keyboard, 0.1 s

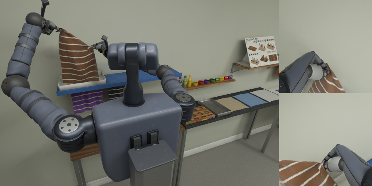R -307 232 1119, -93 15 32, 27 -31 91, 0, tips 15 41 126, 16 53 126, 6 45 63, -10 43 56, -22 42 51. L -468 118 1051, 43 47 77, 81 17 -56, 0, tips 14 -41 125, 17 -52 126, 6 -45 63, -11 -43 56, -22 -42 51. Base. Camera 1816, 0 45 89, 100 1 0

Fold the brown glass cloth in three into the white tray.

R> d3 f1 s10 L> d5 r1 s8
